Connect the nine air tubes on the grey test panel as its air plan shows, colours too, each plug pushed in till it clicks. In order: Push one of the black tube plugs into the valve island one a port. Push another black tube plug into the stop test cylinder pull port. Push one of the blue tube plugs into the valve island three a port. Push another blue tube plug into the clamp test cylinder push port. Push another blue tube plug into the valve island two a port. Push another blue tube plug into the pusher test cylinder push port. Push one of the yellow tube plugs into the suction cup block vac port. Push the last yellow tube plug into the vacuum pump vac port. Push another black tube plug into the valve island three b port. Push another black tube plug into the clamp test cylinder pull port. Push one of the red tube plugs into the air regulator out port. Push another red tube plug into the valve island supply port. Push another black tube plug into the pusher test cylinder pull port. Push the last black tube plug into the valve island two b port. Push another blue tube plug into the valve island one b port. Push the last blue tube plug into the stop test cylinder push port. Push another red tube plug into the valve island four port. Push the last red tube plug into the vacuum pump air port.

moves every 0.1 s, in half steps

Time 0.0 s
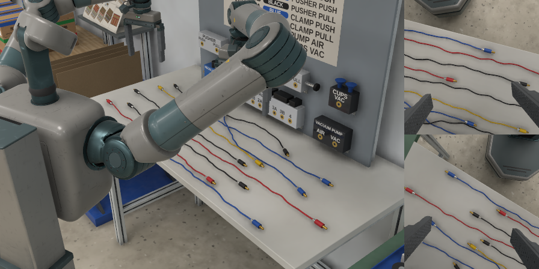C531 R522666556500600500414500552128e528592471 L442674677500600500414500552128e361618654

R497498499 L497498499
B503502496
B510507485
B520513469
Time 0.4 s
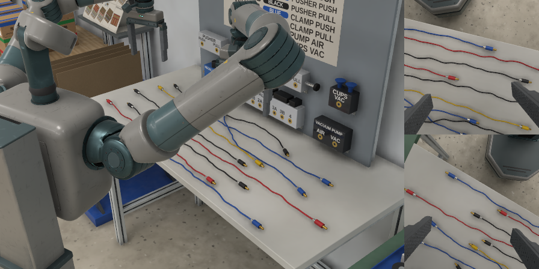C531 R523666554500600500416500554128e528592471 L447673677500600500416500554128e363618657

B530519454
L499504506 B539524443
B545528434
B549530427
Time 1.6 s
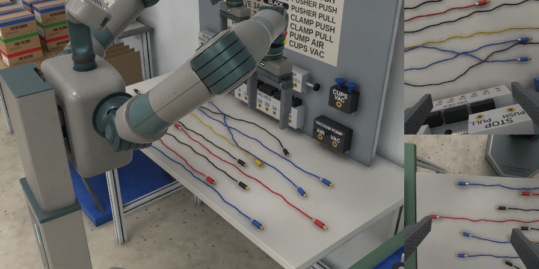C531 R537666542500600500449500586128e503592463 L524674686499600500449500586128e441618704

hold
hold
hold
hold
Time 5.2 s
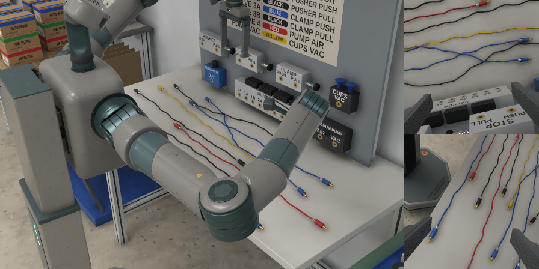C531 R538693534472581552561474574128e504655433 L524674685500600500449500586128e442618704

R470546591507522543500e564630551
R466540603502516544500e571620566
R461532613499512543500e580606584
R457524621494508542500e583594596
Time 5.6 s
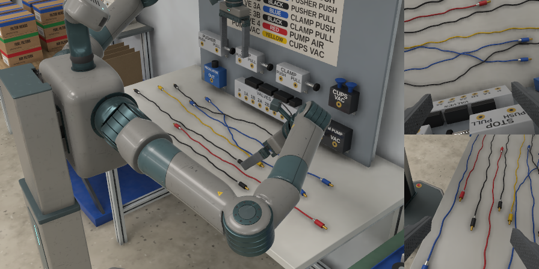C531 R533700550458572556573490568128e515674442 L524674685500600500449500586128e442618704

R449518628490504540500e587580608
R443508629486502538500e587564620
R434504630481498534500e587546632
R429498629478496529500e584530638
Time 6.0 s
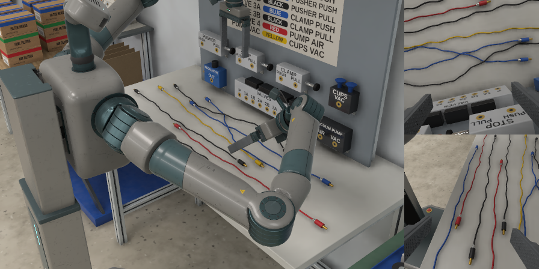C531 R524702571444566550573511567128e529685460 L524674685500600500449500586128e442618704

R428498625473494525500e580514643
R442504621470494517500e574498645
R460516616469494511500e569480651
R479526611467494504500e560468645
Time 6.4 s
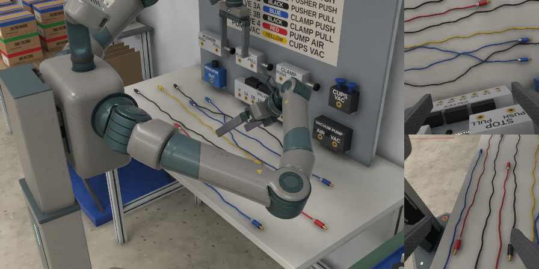C531 R516703588436566539569528567128e542686484 L524674686500600500449500586128e441618704

R487534606467494500500e553452644
R495538599465496494500e544438643
R497538592464498488500e535432639
R503538582462500482500e526422633
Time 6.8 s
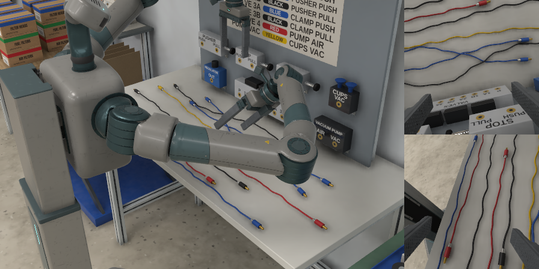C531 R515710606436574521568541561128e549677507 L524674686500600500449500586128e441618704

R509538573462500477500e517414634
R517536563461502473500e509406625
R526532555462504470500e500404621 Le508506497
R534528545463506464500e492404610
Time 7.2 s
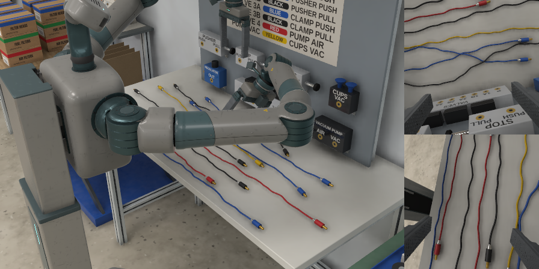C531 R518716617447585503574544551128e552663527 L524674686500600500449500586128e441618704

R543520534465508463500e485400605
R549516516462508460500e478402595
R552510492458506461500e474412588
R553504468452506459500e471422581
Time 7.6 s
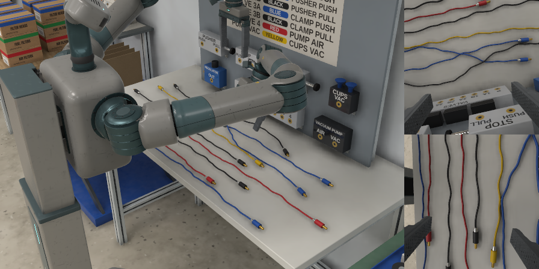C531 R526719619465593485584538539128e549647543 L524674686500600500449500586128e441618704

R555494453451504460500e468426573
R555484448452506459500e467430567
R552474455458506461500e463430564
R545468466466506462500e462434563
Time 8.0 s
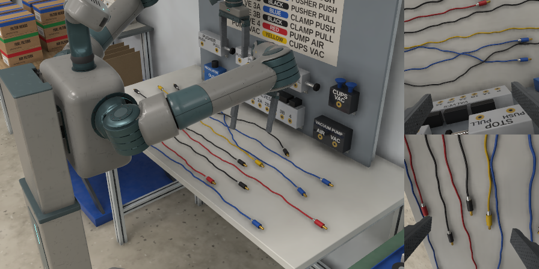C531 R535717612484591462592527527128e544635553 L524674686500600500449500586128e441618704

R539466480473504465500e460438559
R535464487477504467500e459444555
R531466489480504470500e461452551
R528466492484504472500e464456544
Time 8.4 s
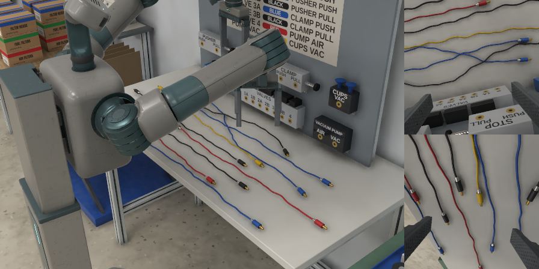C531 R540712610499587451597513522128e538625562 L524674686500600500449500586128e441618704

R525468491487504475500e467462538
R522470493489504479500e470468531
R519474493491504482500e475476528
R515478493493502485500e481484522
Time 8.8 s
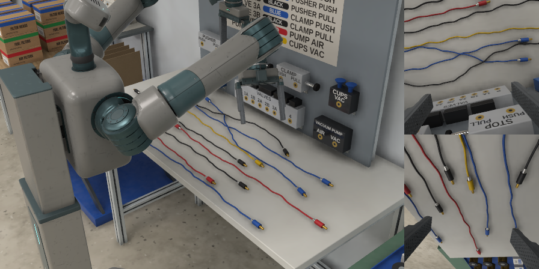C531 R544708609507584446598504519128e533619567 L524674686500600500449500586128e441618705

R510482493495502489500e485488517
Re490494514
R502492496
hold
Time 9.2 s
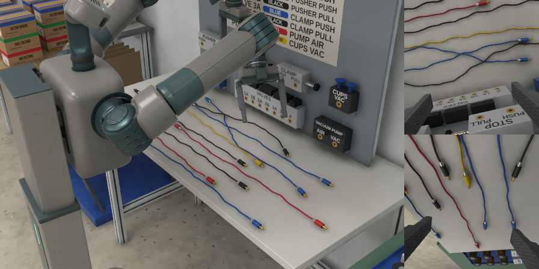C531 R545706608511582444598500518128e530616568 L524674686500600500449500586128e441618704

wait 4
R498498497
hold
hold
R502502499500500500460 L481514519503492498460
R507508503500500500460 L463532543508484497460
R512516507500500500460 L445550566512474497460
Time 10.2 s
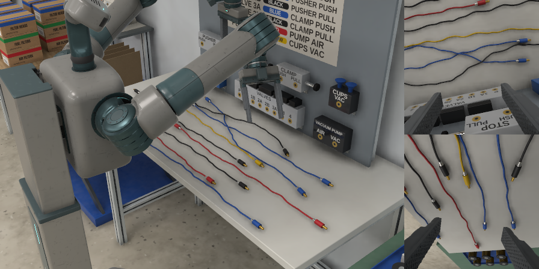C531 R546706608511582444598500519088e530617568 L522676688500600502446499584088e439619707

R515520512500500500460 L437556579516466495460
R519524514500500500460 L434558583517458494460e434516545
R521528515500500500482 L434560583520456494500
R524530515 L434558583522456493500
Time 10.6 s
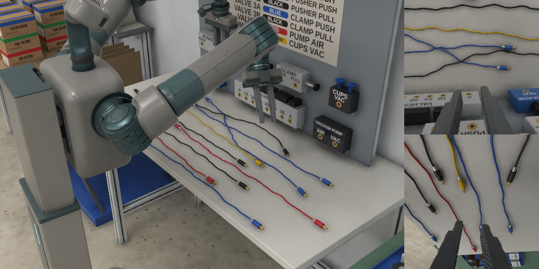C531 R549710611510582443598501518030e531621571 L512685702502599511430494571030e428621714

R526532514 L434558583522456493500
R527532516 L434558583522454493500
R525532517 L433558581520454494500
R525530517 L433558581520454494500e454522525
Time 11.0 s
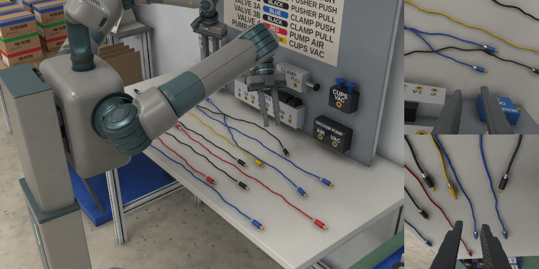C531 R553715614510582443598501518030e531626575 L502695715502597523414489550030e418625720

R524530515 L432558582520456494500
R526530514 L432558582522456493500
R524532515 L431558580522456493500
R525532517 L431558580522456493500
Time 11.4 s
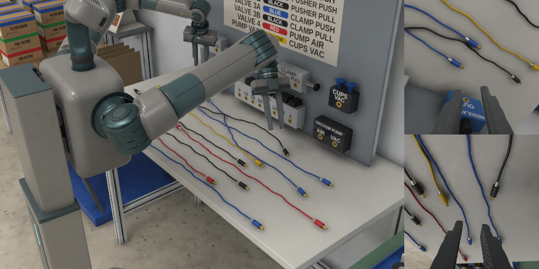C531 R557720617510582443598501518030e531632578 L491705729498594534404489526030e410629724

R524534515 L431558580522456493500
R525534513 L431558580520456494500e474532515
R522536512 L431556580522454493500
R519536511 L431556580522454493500
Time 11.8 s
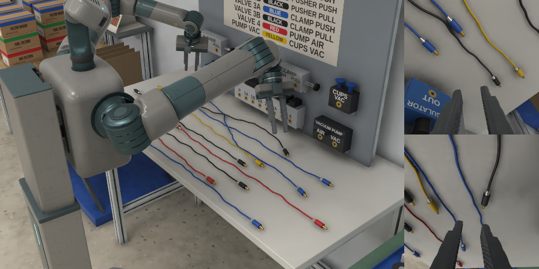C531 R561726620510582443598501518030e531639582 L480715743492590543400491500030e404634727

R516536511 L431558580522454493500
R515534509 L433562577520456494500
R514532507 L435568573520458494500
R510528505 L443574563518464495500e493562512
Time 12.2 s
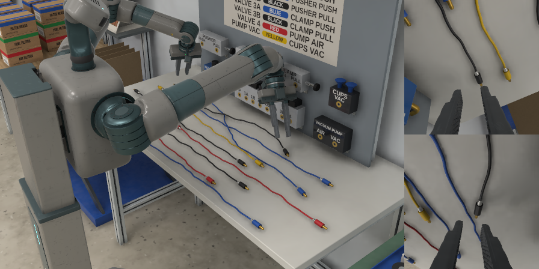C531 R564731622510582443598501518030e530645585 L470724754484586549403495477030e400641729

R509524503 L454574551516470495500e495564510
R506518501498500501500 L470556531e500550507
L485530517506490498500
hold
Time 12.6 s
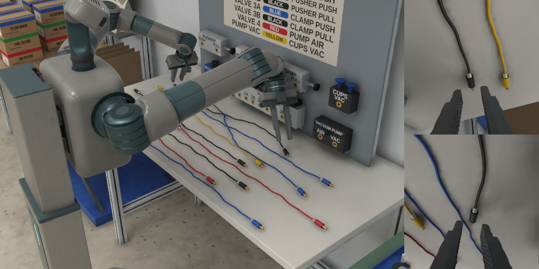C531 R565736623511582444598500519030e529648586 L463736763478582553408500461030e399649731

R498496494
hold
hold
L501498497
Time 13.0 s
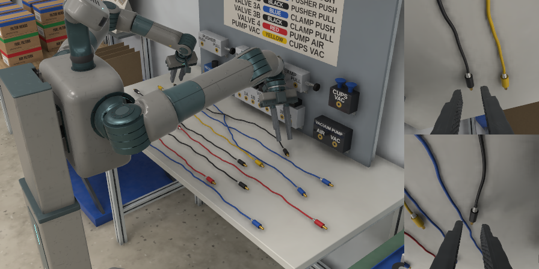C531 R565735623511582444598500519030e530648586 L463736763477582553408500461030e399649731

hold
L501496494
L500494493
hold
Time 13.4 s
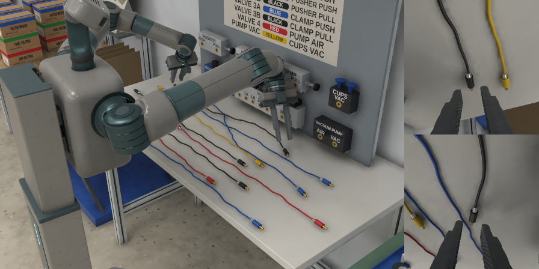C531 R565735623511582444598500519030e529648586 L463736763477582553408500461030e399649730

hold
hold
R496510491500486500500
R496522486500472500500e515504479 L499500498
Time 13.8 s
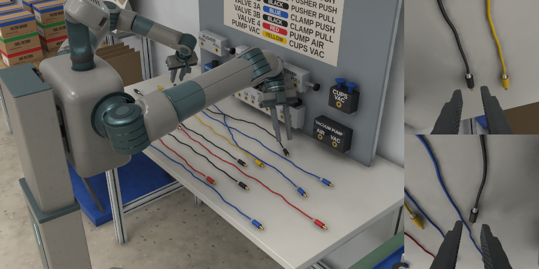C531 R565736623513582444598500522030e530648586 L463735763477582553408500461030e399649730

R499530484500466500500e518508476 L497520507
R505534485501470502500e518518479 L495540515
R507538486501480502500e515530486 L493552519
R506540484e515540486 L492550517
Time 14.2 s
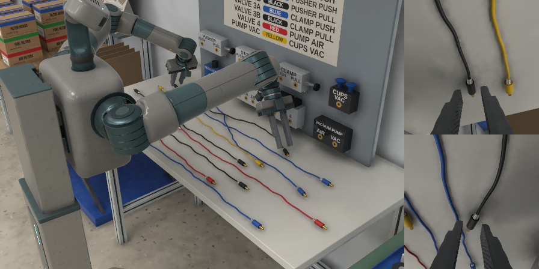C531 R566742620521582447593500537030e533649582 L463742765477582553408500461030e400651731

R501530487500496500500e511538491 L495534510499500498500
R501516490
L498504501
hold
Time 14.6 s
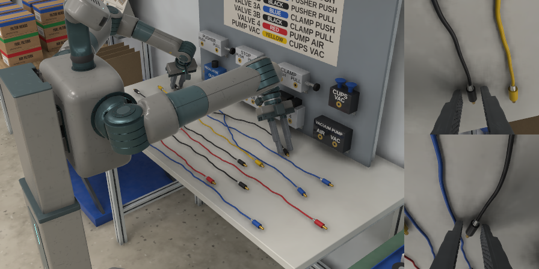C531 R566745619521582447593500538030e535652580 L462745766478582553408500461030e400653731

hold
hold
R499500498500500500471 L500496496500500500470
L500496496
hold
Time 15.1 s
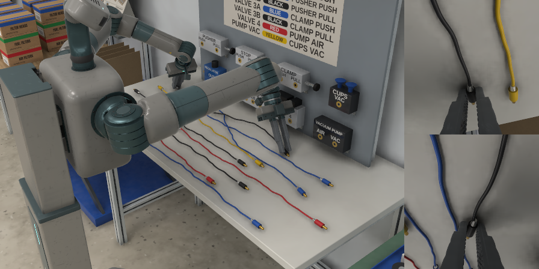C531 R566745619521582447593500538014e534653580 L462745766478582552408500461013e400653731

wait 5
L498496497
hold
hold
hold
R493466504500498500500 L502474492
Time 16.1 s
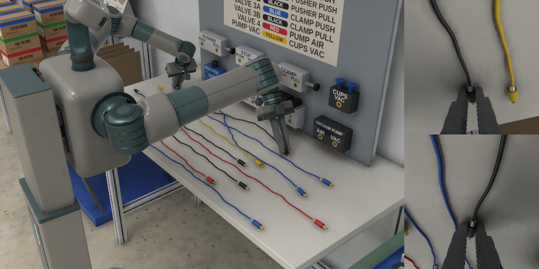C531 R566745619521582447593500538014e534653580 L462745766478582552408500461013e399653731

R486436511500494500500 L506450484500502500500
R479414516502480499500 L514424474500510500500
R473416513500468500500 L522410467500518500500
R470424510500458500500 L528404465501528502500
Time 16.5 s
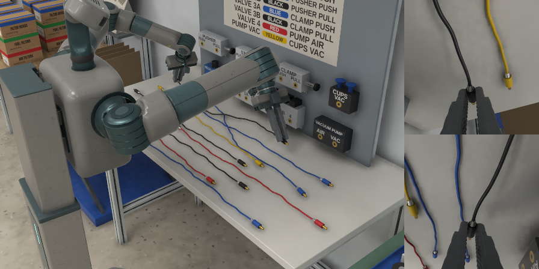C531 R564735622526582449589500546014e534644579 L464736763480582553406500465013e397649731

R468432506500454500500 L537404465501534502500
R468438502500452500500 L542408466500536500500e491454494
R464440499501452502500 L545412464500538500500
R461442499499452503500 L550418456500538500500
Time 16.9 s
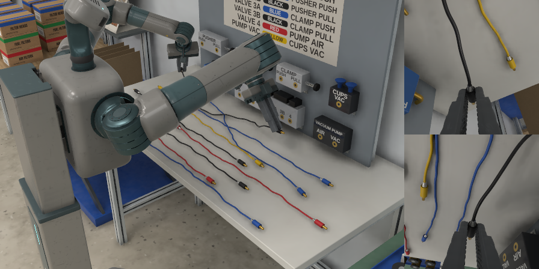C531 R559725623539582458574500567014e534633574 L470721758491582556401500484013e395642730

R458444498499452503500 L556428447500538500500
R457446499498452501500 L560444435500538500500
R454448503500452500500 L562462427500538500500
R454448510500452500500 L565476420500538500500
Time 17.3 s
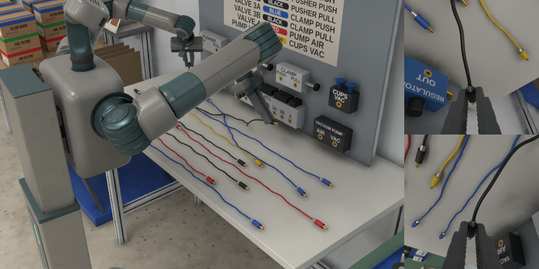C531 R552716624549582470553500585014e533623569 L480712749503582557400500505013e397637729

R456446517500452500500e487450480 L565488416500538500500
R457448523500452500500e486454483 L562500412500538500500
R459448529500452500500e486456485 L561508411500538500500
R461450535500452500500 L559512410500540500500
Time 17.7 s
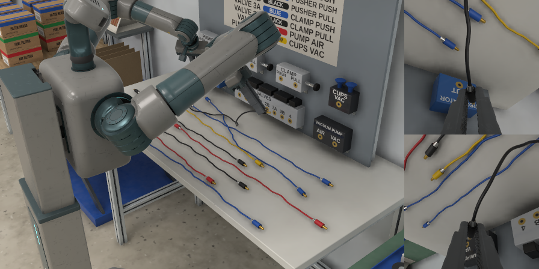C531 R544707628556582486525500597014e531615565 L491711734516582555404500528013e403636727

R461450539500452500500 L559516410499540498500e547500489
R464452544500452500500 L556520409499538498500e547502489
R465454549501452502500 L556524409499538498500e547504489
R467454552501450502500 L556524409500538500500
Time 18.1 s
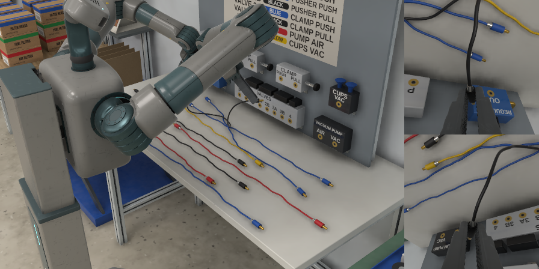C531 R539700634558582499501500600014e529609563 L499714721526582551411500546013e410635726

R468456554501450502500 L556524409500540500500
R469456556500450500500 L556524409500540500500
R472458556500452500500 L556526409500540500500
R474458560500452500500 L559532414499538498500
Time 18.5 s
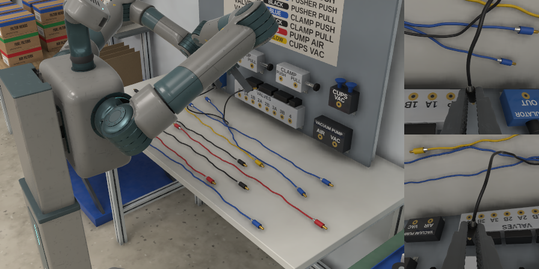C531 R534693645555582516471501596014e528607561 L510719706538582543425499566013e418637724

R479460563500452500500 L563536421499538498500e554520484
R491464570502450499500 L570546438499534498500e554528484
R504470576502454499500 L573554458500530500500e556528480
R524482575503464501500 L566556481500520500500e546538487
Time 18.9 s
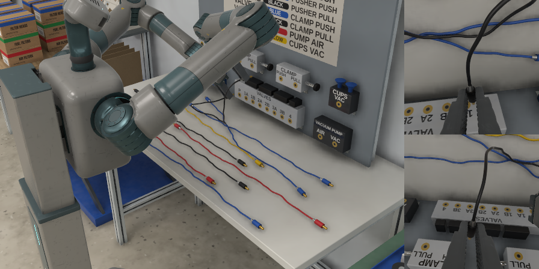C531 R533687657549582530447501585014e529607560 L521727696545582535439500579013e427641721

R540490569 L555550500e539532487
R536498545 L533532507e523528495
R521500522502496499500 Le512516497
hold
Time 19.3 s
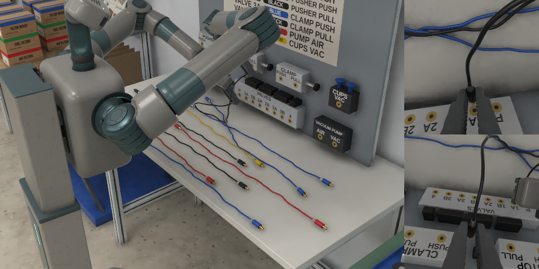C531 R538687664546582533441500581014e530610562 L527733697546582534441500581013e431645720

R499496498
hold
hold
L514498507498500501500
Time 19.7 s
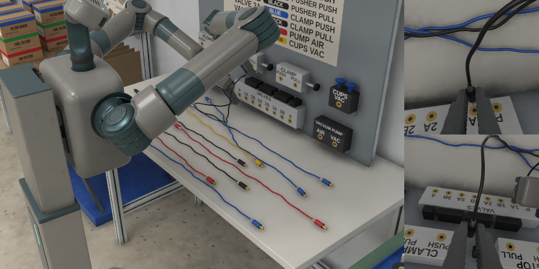C531 R538687664546582534441500581014e530611562 L527733697546582534441500581013e431645720

L526498514
L531498518
L528498518
L524498515
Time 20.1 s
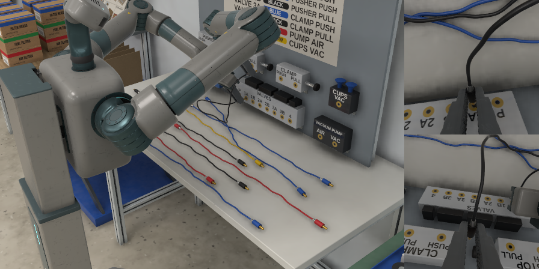C531 R538687665546582534441500581014e530611562 L531733700546583533441500581013e433645719

L520498513
L514498507
hold
hold
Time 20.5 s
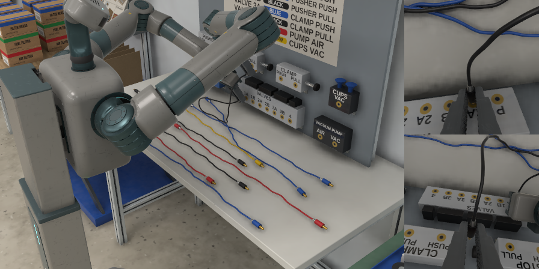C531 R538687664546582534441500581014e530611562 L533733702545583533441500581013e434646718

hold
L516496511
L529496519
L530498521
hold
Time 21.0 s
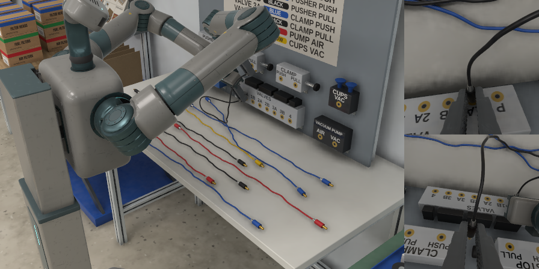C531 R538687664546582534441500581014e530611562 L535733703545584532441500581013e435646718

L508498505
L499496498
L497496495
hold
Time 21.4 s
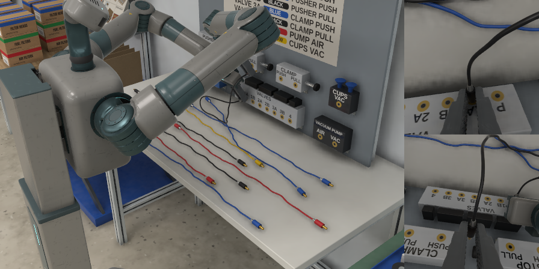C531 R538687664546582534441500581014e530611562 L535733703545583533441500581013e435646718

hold
R497496495
hold
hold
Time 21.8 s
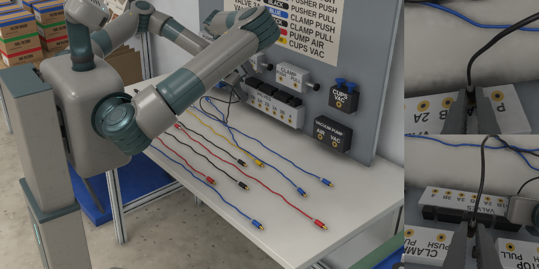C531 R538687665546582534441500581014e530611562 L535733703545583533441500581013e435646718

L500496496500502500511
hold
hold
hold
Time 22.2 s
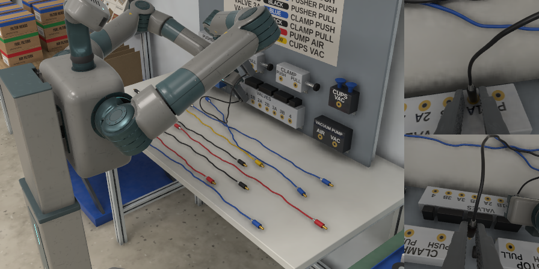C531 R538687664546582534441500581014e530611562 L535733703546583532442500581024e434646718

L486486490
L468462476e485470503
L445432459502500499505e473456506
L428410447e461438506
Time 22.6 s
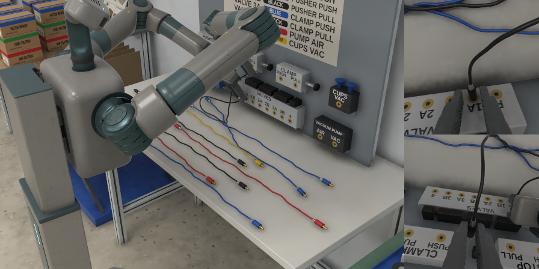C531 R538687665546582534441500581014e530611562 L532729700546583533442501581029e432642719

L415398443e454434506
L414392444e449434506
L415386453e446432504
L418382462e438432504
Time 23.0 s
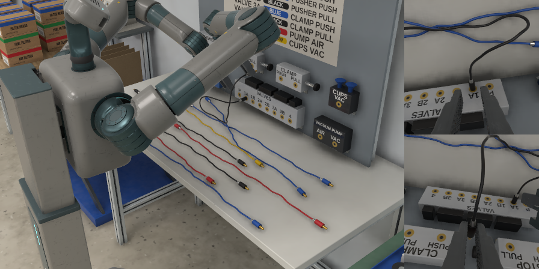C531 R538687664546582534441500581014e530611562 L518712692547582533442500581029e423632720

L430382491499494503500e438434500
L449386528499486503500e441444500
L461412568499474503500e446464504
L459454603499462503500e450490511
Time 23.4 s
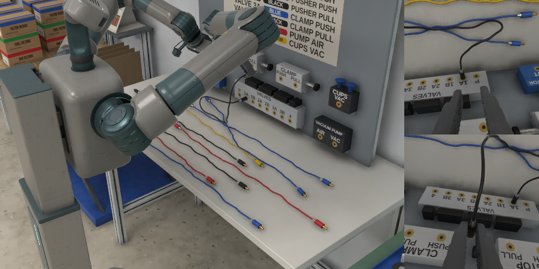C531 R538687664546582534441500581014e530611562 L509694694544582535437500578029e413622721

L444498617500454500500e450514518
L427532619500450500500e450528523
R490500511 L411550610502448499500
R476504532 L401562597503448501500
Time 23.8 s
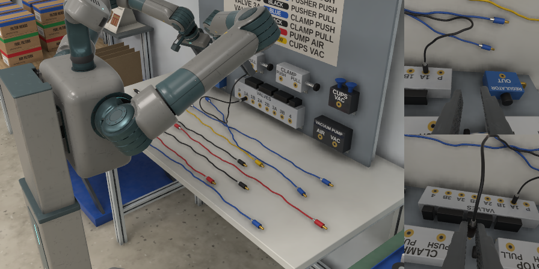C531 R538687665546582534441500581014e530611563 L499697713533583545419501559029e404625724

R455512555 L395568589503448501500
R435518573 L393572585503448501500
R434522583e450520596 L391576582501448502500e453548519
R453526592 L391576578501448502500e451544517
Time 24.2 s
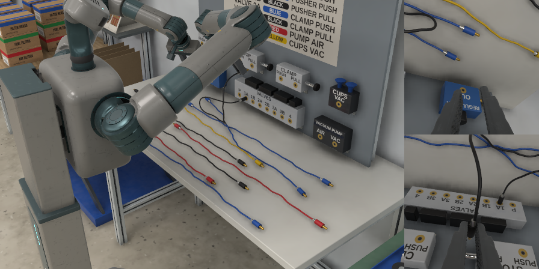C531 R530690676546582533441500581014e525613575 L482708728519583553406500533029e395633728

R485526588 L394574568501452502500
R518524576 L401568561502460499500
R532516553 L425552546502472499500
R527506528 L452532526
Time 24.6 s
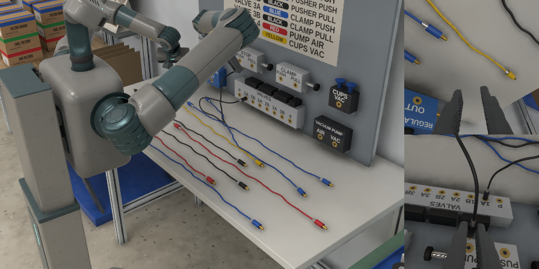C531 R529694689546582533441500581014e520619586 L466720739506582556401500510029e386640730

hold
R504496500
hold
hold
